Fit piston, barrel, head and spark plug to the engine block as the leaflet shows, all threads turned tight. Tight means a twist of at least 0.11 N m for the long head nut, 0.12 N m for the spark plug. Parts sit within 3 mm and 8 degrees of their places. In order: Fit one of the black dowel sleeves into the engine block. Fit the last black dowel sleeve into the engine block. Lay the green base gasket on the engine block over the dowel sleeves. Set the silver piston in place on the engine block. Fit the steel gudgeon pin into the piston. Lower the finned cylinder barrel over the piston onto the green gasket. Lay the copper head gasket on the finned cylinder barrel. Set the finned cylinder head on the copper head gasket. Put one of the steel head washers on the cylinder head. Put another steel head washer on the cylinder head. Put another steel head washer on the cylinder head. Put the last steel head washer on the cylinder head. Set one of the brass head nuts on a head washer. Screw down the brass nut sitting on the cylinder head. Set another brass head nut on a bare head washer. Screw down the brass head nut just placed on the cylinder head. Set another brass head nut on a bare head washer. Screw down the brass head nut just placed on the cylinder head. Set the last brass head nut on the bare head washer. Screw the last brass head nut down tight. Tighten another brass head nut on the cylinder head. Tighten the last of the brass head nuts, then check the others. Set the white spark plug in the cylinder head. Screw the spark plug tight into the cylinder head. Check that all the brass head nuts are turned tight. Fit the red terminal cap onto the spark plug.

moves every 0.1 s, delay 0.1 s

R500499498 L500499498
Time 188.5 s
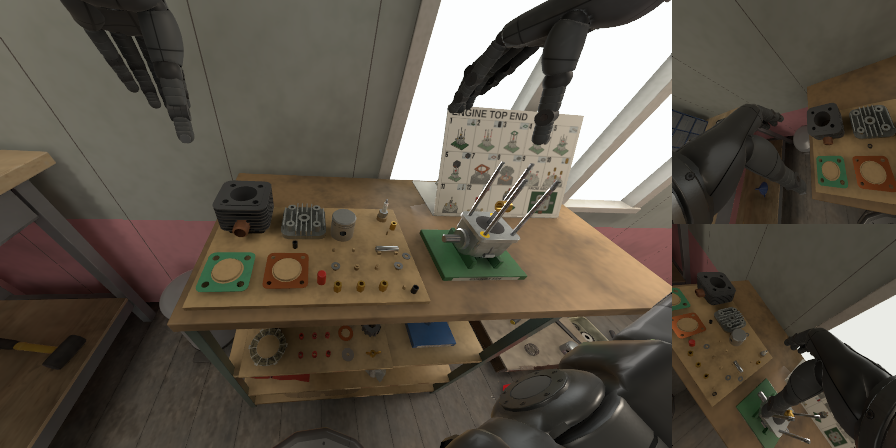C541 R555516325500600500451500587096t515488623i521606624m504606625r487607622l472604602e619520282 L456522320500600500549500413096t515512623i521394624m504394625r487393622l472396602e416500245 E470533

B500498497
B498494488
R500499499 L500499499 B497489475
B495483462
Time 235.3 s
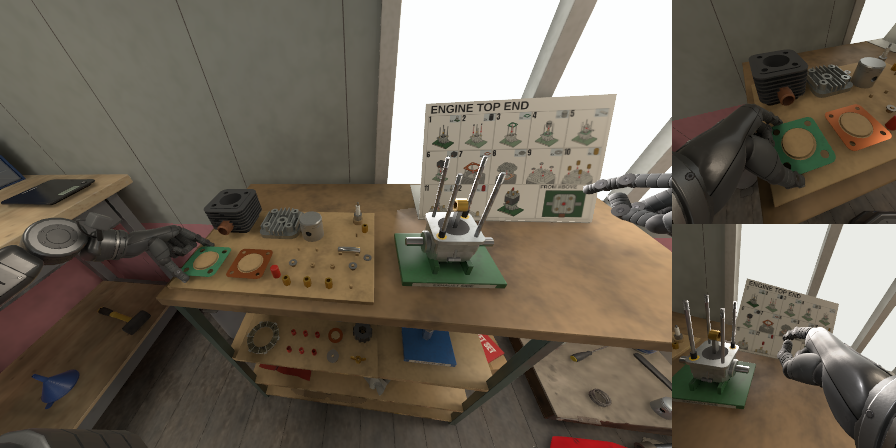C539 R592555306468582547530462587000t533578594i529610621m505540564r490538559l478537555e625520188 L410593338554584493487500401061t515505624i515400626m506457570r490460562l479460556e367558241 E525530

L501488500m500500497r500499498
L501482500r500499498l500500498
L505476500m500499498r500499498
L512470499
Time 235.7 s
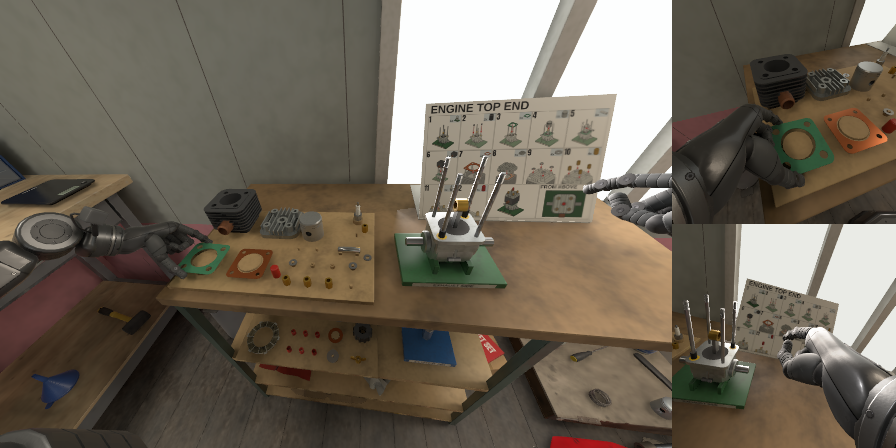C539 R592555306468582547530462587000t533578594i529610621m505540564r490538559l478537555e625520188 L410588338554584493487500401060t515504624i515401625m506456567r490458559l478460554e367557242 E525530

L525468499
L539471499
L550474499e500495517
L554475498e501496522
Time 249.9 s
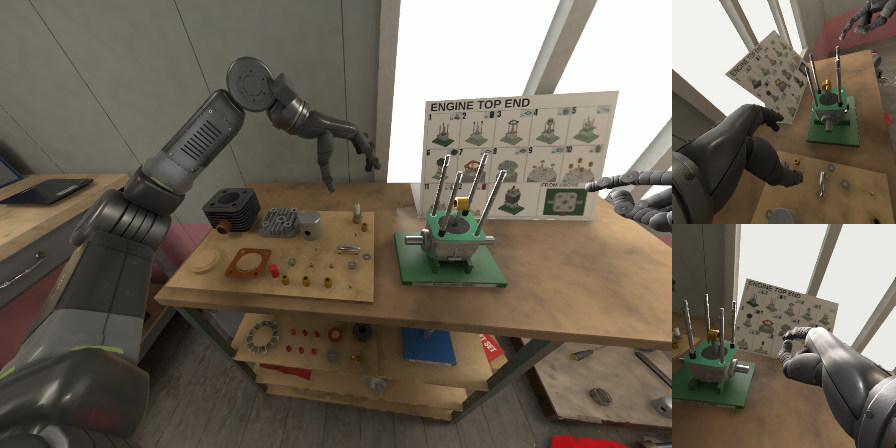C539 R591554305468582547530462587000t533578594i529610621m505540564r490538559l478537555e625520187 L504552349524596485411515456084t515500624i521394624m504407625r484382609l467397595e412550316 E525530

L471521509508522506500r499495499l499496499e496504498
L471521509508522506500r499494499l499495499
L471521508508522506500r500494498l499495499
L471521508508522506500r500495498l499496498
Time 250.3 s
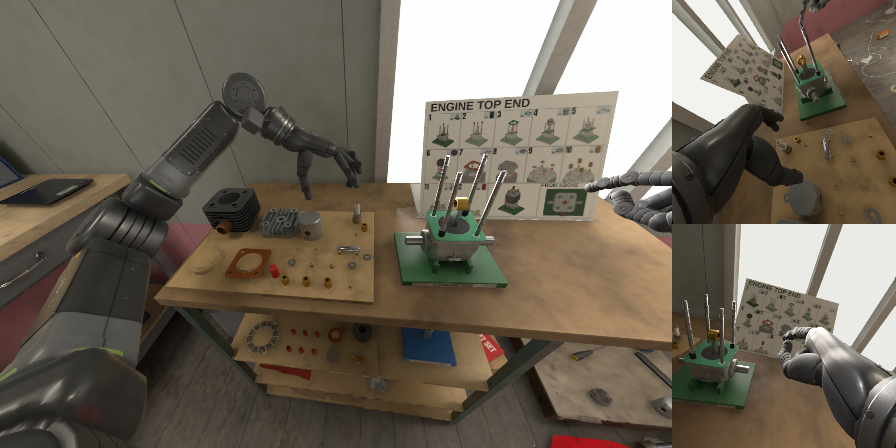C539 R591554305468582547530462587000t533578594i529610621m505540564r490538559l478537555e625520187 L492561354512599490402511486084t515500624i521394624m504407625r484375609l466392594e409553315 E525530

L473519508507521506500r500495498l499495498
L477517507506518505500r500495498l499495498
L483512505505513504500r500495498l499496498
L489507502504508503500r499495498l498495496
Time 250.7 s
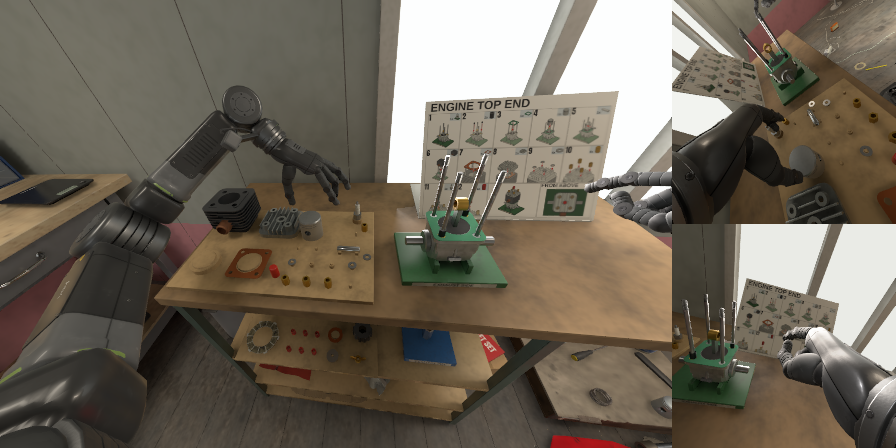C539 R591554305468582547530462587000t533578594i529610621m505540564r490538559l478537555e625520187 L480570358502600498402503517084t515500624i521394624m504407625r484367606l464384591e409555315 E525530

L495502500r499495498l498495496
Lr499495497l499496497
Lr500494495l499497497
Lr500494495
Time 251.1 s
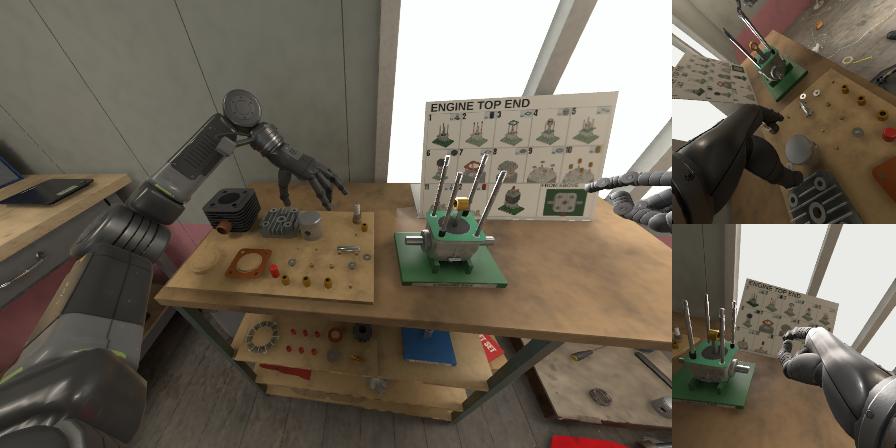C539 R591554305468582547530462587000t533578594i529610621m505540564r490538559l478537555e625520187 L478572358500600500403500522084t515500624i521394624m504407625r483361603l462378587e409555315 E525530

hold
hold
hold
Lr500500499
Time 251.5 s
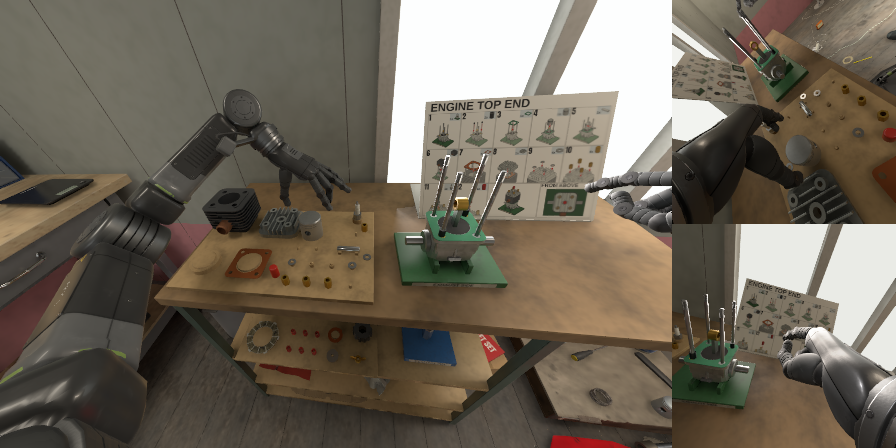C539 R591554305468582547530462587000t533578594i529610621m505540564r490538559l478537555e625520187 L478572358500600500402500522084t515500624i521394624m504407625r483355598l462377585e409555315 E525530

Lt500501500
L501499498t500502500r500500499
hold
Lt500502500
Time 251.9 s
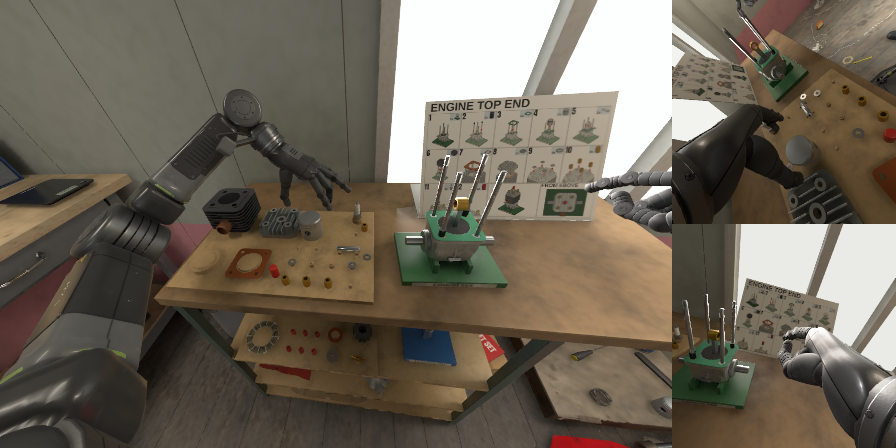C539 R591554305468582547530462587000t533578594i529610621m505540564r490538559l478537555e625520187 L478572358500600500402500522086t515502624i521394624m504407625r483355597l462377585e409555315 E525530

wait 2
L500507499t499507498i500498499
L500516500
L500520500t499506499i500497499
L500518500
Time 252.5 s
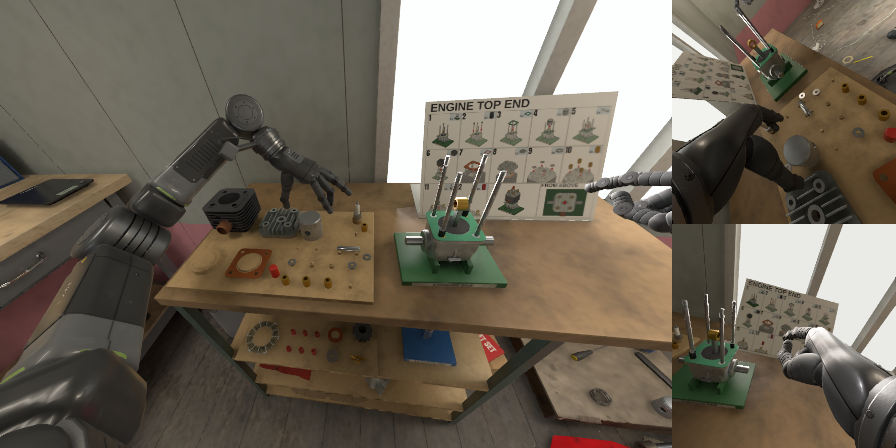C539 R591554306468582547530462587000t533578594i529610621m505540564r490538559l478537555e625520187 L478575358500600500402500522092t514508623i521395624m504407625r483355597l462377585e409556314 E525530

L500517499t500503500
L500514499i500499500
L500508499t500501500
Lt500499500i500501500
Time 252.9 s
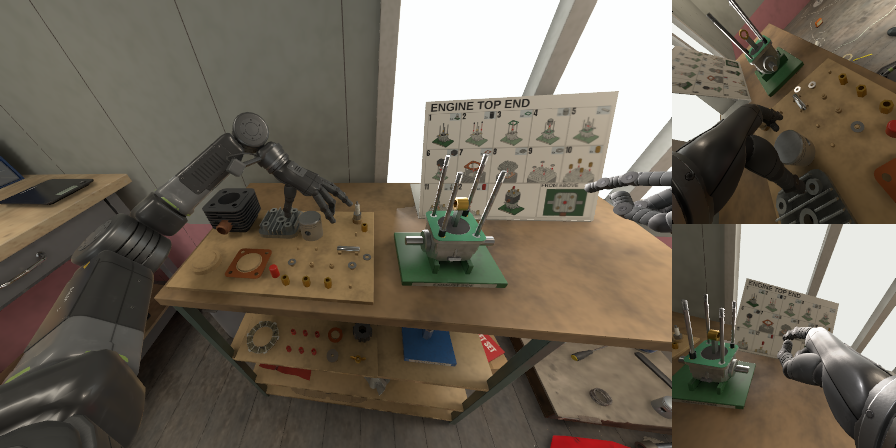C539 R591554305468582547530462587000t533578594i529610621m505540564r490538559l478537555e625520187 L478582358500600500402500522096t514512623i521391623m504407625r483355597l462377585e407559313 E525530

Li500502501
Li500504501
hold
Lt499499500m500508500
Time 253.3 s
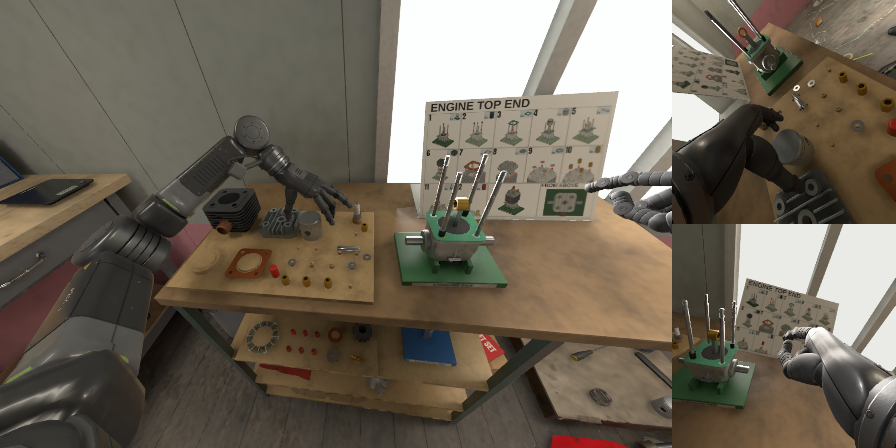C539 R591554305468582547530462587000t533578594i529610621m505540564r490538559l478537555e625520187 L478583358500600500402500522095t514511623i521395624m504407625r483355597l462377585e407560313 E525530

Lt498490502i501509502m499505502
Lt496482504i502510502m498504502
Lt497482504i503510502m498504502
Lt500482503i502509502m499504502
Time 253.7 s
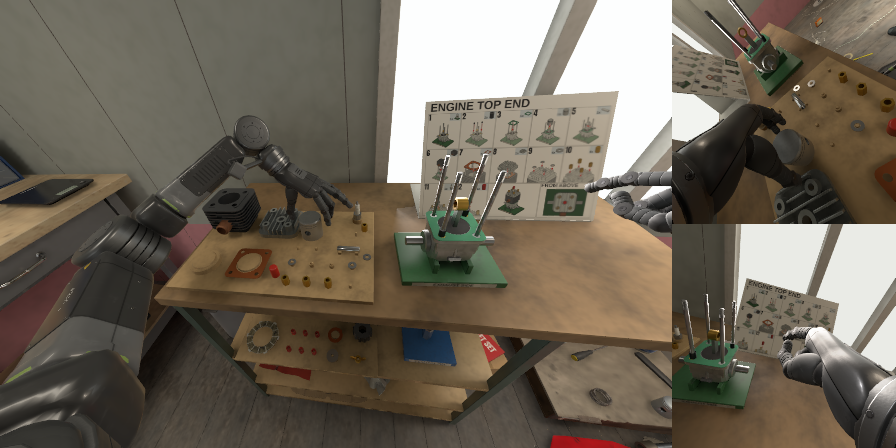C539 R591554305468582547530462587000t533578594i529610621m505540564r490538559l478537555e625520187 L478583358500600500402500522075t510499626i523405626m503413627r483355597l462377585e407560313 E525530

Lt502482501i501507501m500504502
Lt502487501i500508501m500505501
Lt502487500i499508500m500506500
Lt501488500i499507501m501507500
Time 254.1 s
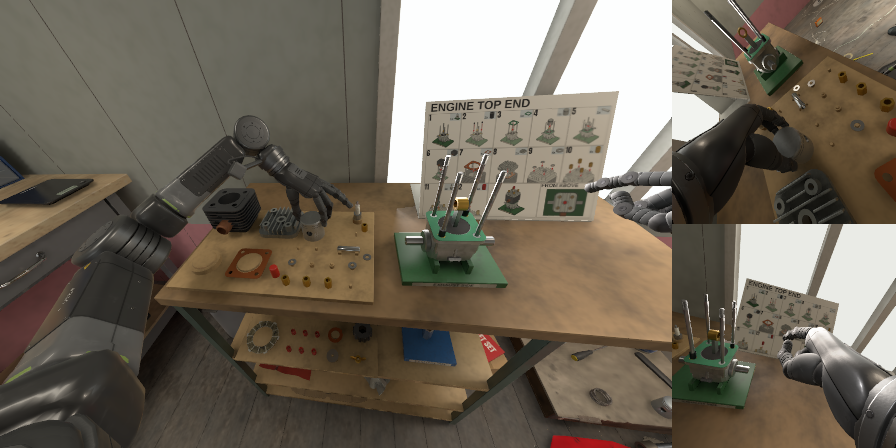C539 R591554305468582547530462587000t533578594i529610621m505540564r490538559l478537555e625520187 L478583358500600500402500522051t511482628i524414628m502417629r483355597l462377585e407560313 E525530

Li499507500m501507500
Lt499489499
Lt499488499i499509500
hold
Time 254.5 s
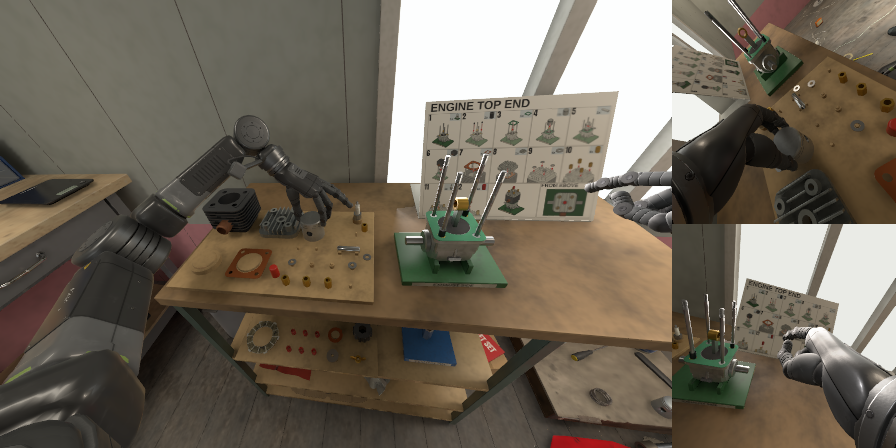C539 R591554306468582547530462587000t533578594i529610621m505540564r490538559l478537555e625520187 L479583358500600500402500522050t511482628i524416628m502418630r483355597l462377585e407560313 E525530

L500497499t499487499
L500488499e501493501
L502478498500499500500e503489503
L508471496500495500500
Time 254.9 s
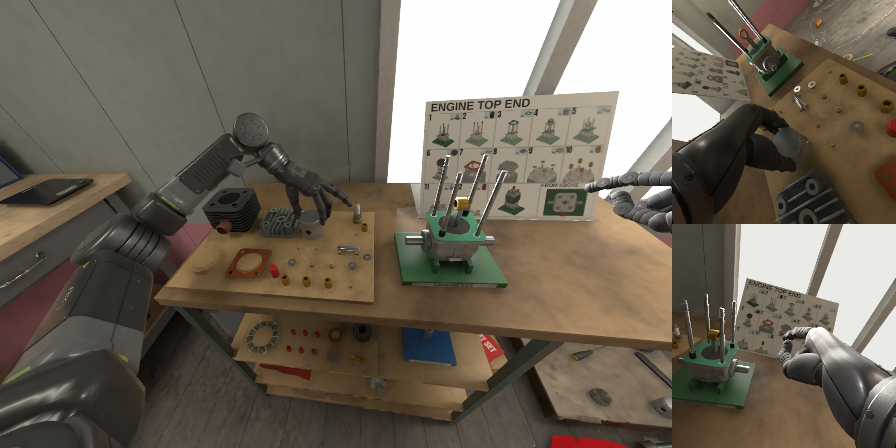C539 R591554305468582547530462587000t533578594i529610621m505540564r490538559l478537555e625520187 L479579358500600500402500522050t509482628i524417628m502418630r483355597l462377585e408557313 E525530

L516470493500489500500
L524467490500483500500
L530464488500478500500
L533463487500477499500
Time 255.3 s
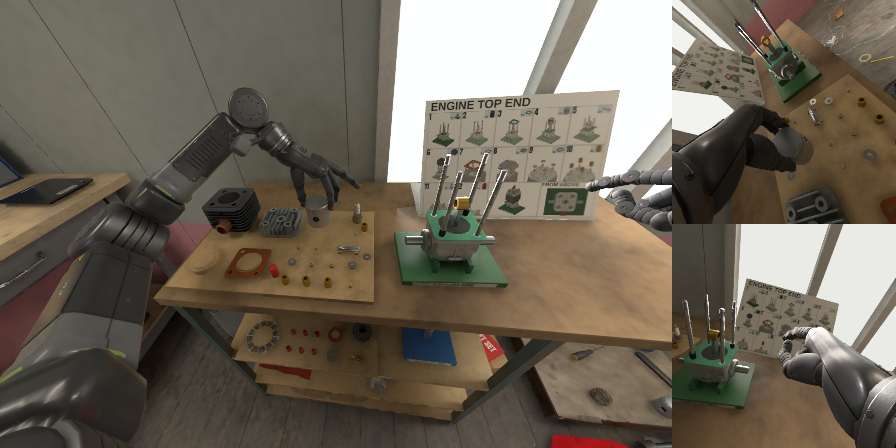C539 R591554305468582547530462587000t533578594i529610621m505540564r490538559l478537555e625520187 L485568356500600500400500505049t509482628i524417628m502418630r483355597l462377585e409554314 E525530

L534463487501476499500
L533463487501476500500
L533463487500476500500e521474507
L534462487500476500500
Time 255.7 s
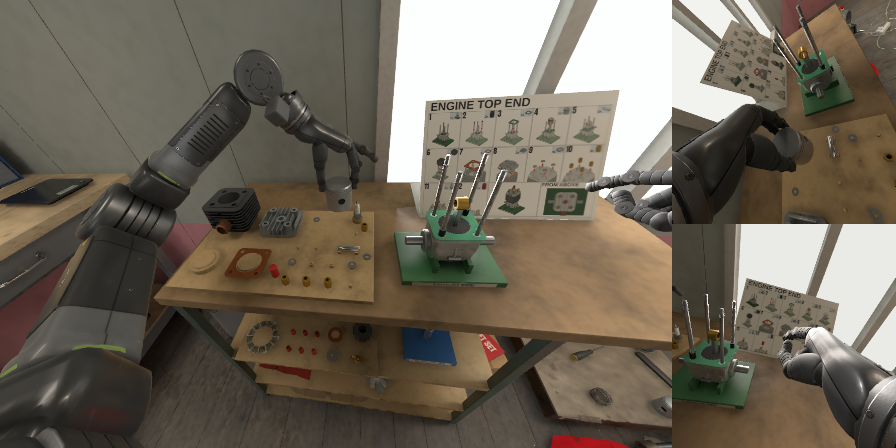C539 R591554305468582547530462587000t533578594i529610621m505540564r490538559l478537555e625520187 L499554351500600500404500472049t509482628i524417628m502418630r483355597l462377585e415547317 E525530

L534462487500476500500
L534463487500476500500
L533463487500476499500
L533462487500476499500
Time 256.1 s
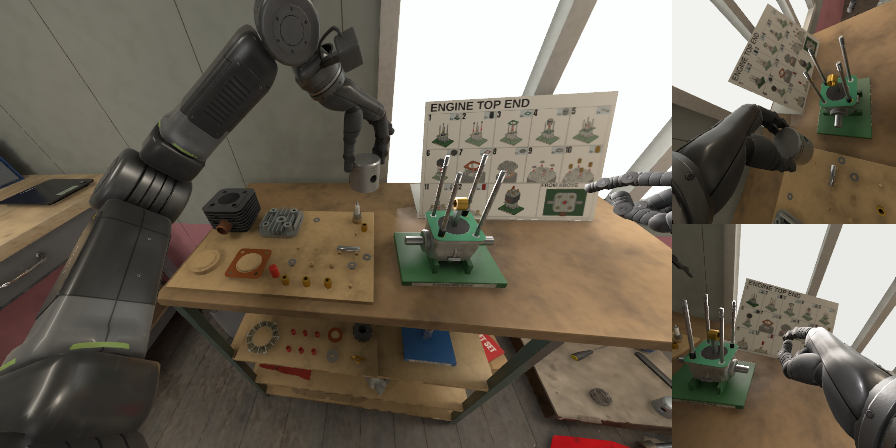C539 R591554305468582547530462587000t533578594i529610621m505540564r490538559l478537555e625520187 L513540346499600500418500442049t509482628i524417628m502418630r483355597l462377585e426536320 E525530

L532463487500476500500
L533463487500476500500
L533463487501476500500
L534466487501476500500e548464482
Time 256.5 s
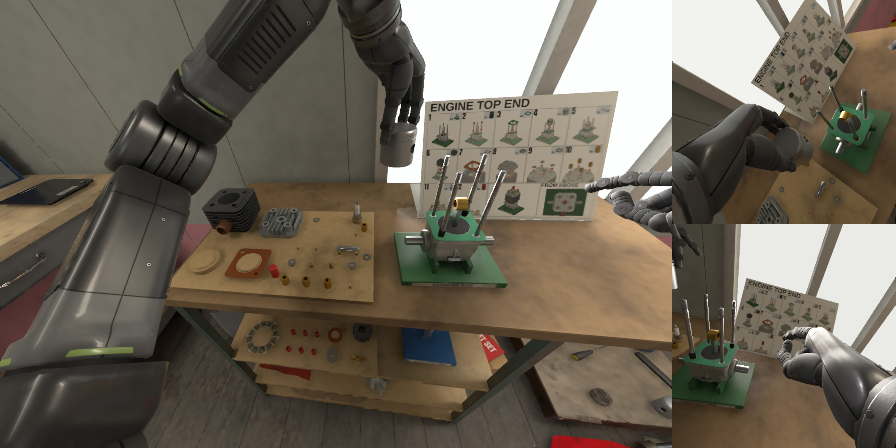C539 R591554305468582547530462587000t533578594i529610621m505540564r490538559l478537555e624520187 L526526341500600500442500419049t509482628i524417628m502418630r483355597l462377585e443522319 E525530

L535472486501476500500e549466478
L540488485500476500500e547472475
L543504484500477500500e546476473
L541519485500480500500e542486477
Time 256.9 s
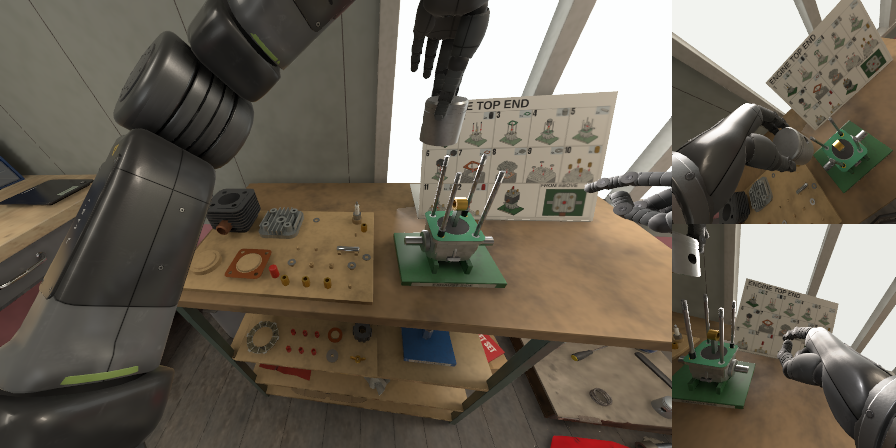C539 R591554305468582547530462587000t533578594i529610621m505540564r490538559l478537555e624520187 L542518336499600500472500404049t509482628i524417628m502418630r483355597l462377585e463508311 E525530

L534526487501484499500e534498486
L519533492501490499500e518509499
L505536497e503514509
L498534500e496516513
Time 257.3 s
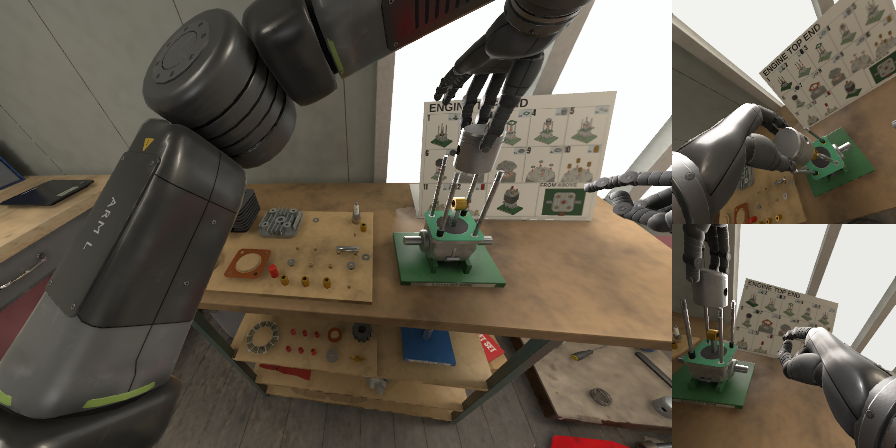C539 R591554306468582547530462587000t533578594i529610621m505540564r490538559l478537555e624519187 L554530332500600501491501400049t509482628i524417628m502418630r483355597l462377585e475506305 E525530

L498526500e496512510
L499513499
L499504498
hold
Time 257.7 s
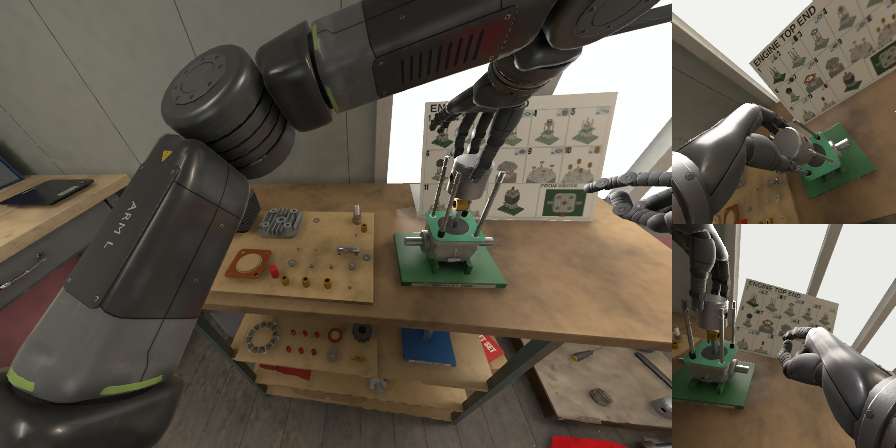C539 R591555306468582547530462587000t533578594i529610621m505540564r490538559l478537555e624520187 L554540332500600501491501400049t509482628i524417628m502418630r483355597l462377585e474511309 E525530

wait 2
L498498500
hold
L497498500
hold
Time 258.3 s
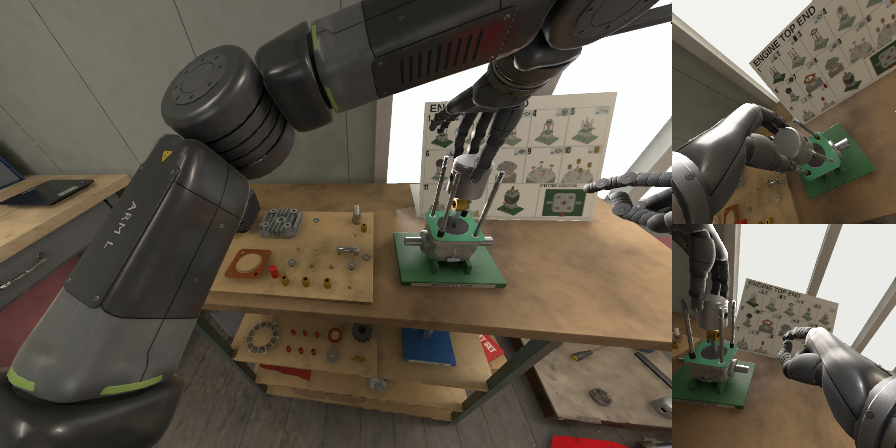C539 R591555306468582547530462587000t533578594i529610621m505540564r490538559l478537555e624520187 L554540332500600500491500400049t509482628i524417628m502418630r483355597l462377585e474511309 E525530

hold
hold
L499504500500498500500
L499510500500496500500
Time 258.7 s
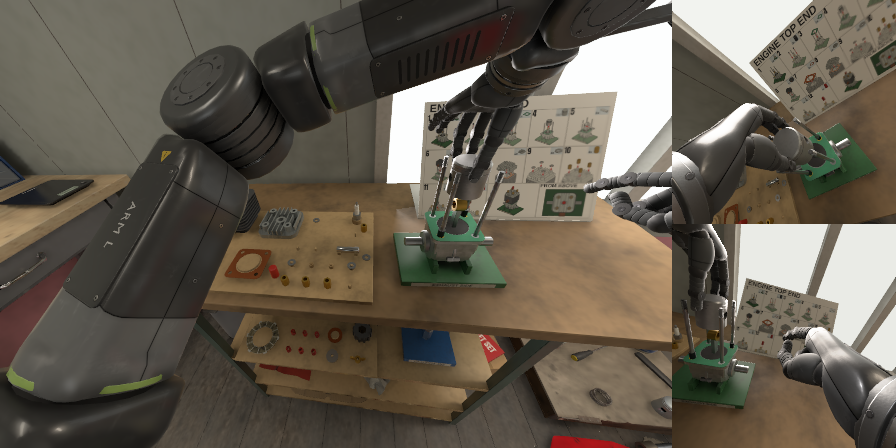C539 R591555306468582547530462587000t533578594i529610621m505540564r490538559l478537555e624520187 L553540332500600500491500400049t509482628i524417628m502418630r483355597l462377585e474511309 E525530

L499515500
L498515499
L498515499
L498515499
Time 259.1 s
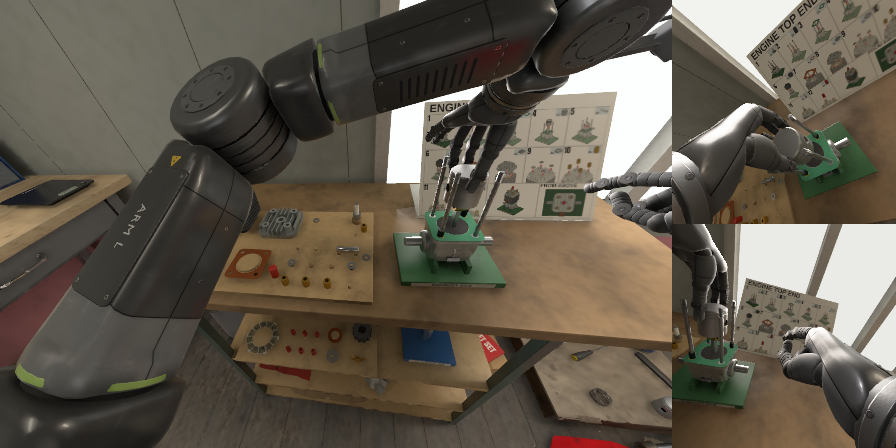C539 R591555306468582547530462587000t533578594i529610621m505540564r490538559l478537555e624520187 L553546332500600500494500400049t509482628i524417628m502418630r483355597l462377585e474515311 E525530

L499515499
L499514500
L499508500
L498502499
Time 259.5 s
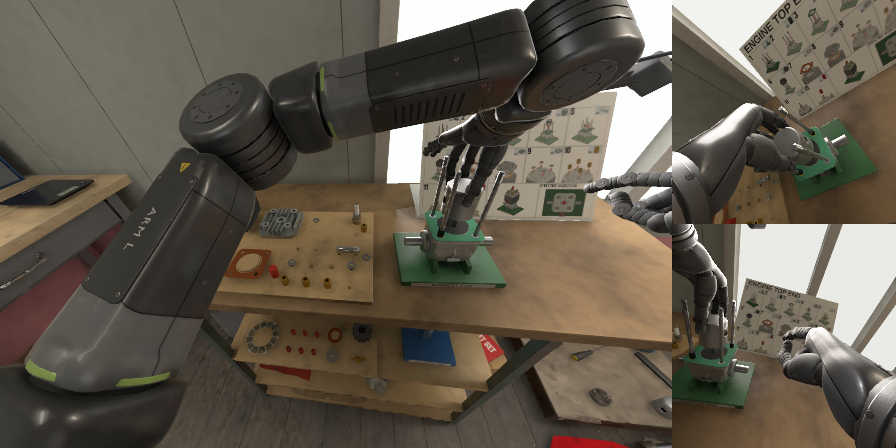C539 R591555306468582547530462587000t533578594i529610621m505540564r490538559l478537555e624520187 L554553332500600500494500400049t509482628i524417628m502418630r483355597l462377585e473518313 E525530

hold
hold
hold
L498500500
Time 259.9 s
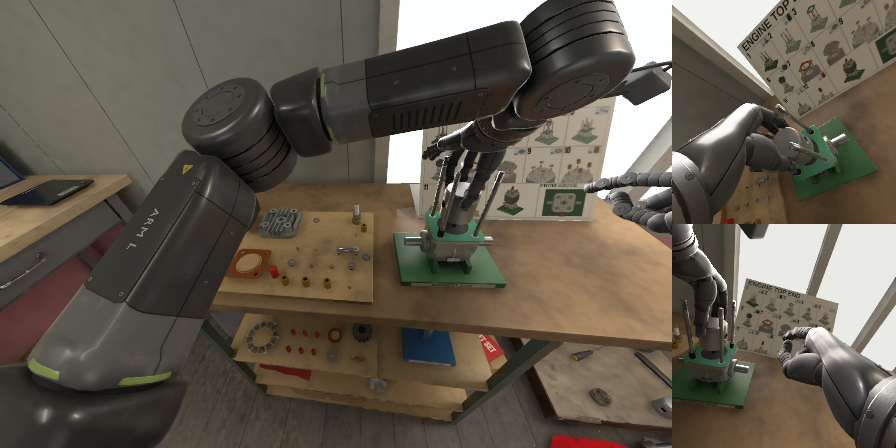C539 R591555306468582547530462587000t533578594i529610621m505540564r490538559l478537555e624520187 L554553332500600500494500400049t509482628i524417628m502418630r483355597l462377585e473518313 E525530

L498502500
hold
hold
hold
